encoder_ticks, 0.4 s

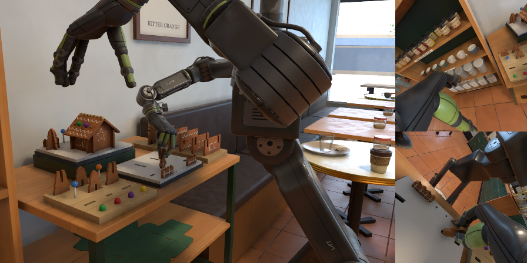R joints 84 47 -105 98 -56 75 55, 367 -159 887, 9 24 -97, -94 33 0, 4, tips 15 38 124, 24 57 126, 6 57 125, -10 43 55, -22 42 51. L joints 98 101 -54 127 98 -92 28, 307 400 1187, 0 0 -100, -100 0 0, 96, tips 15 12 123, 21 -106 124, 4 -106 125, -13 -107 122, -28 -104 102. Torso joints 447. Base. Camera 11 958 1236, 20 -95 -22, -98 -21 2
3002,2580,856,3163,1409,2903,2676,4,15,38,124,24,57,126,6,57,125,-10,43,55,-22,42,51,3158,3193,1431,3491,3166,997,2367,96,15,12,123,21,-106,124,4,-106,125,-13,-107,122,-28,-104,102,447,0,0,2048

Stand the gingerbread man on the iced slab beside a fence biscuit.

2986,2576,862,3133,1436,2914,2656,0,17,47,122,23,52,124,6,54,124,-10,44,55,-21,42,51,3158,3193,1431,3491,3166,997,2367,96,15,12,123,21,-106,124,4,-106,125,-13,-107,122,-28,-104,102,447,0,0,2048
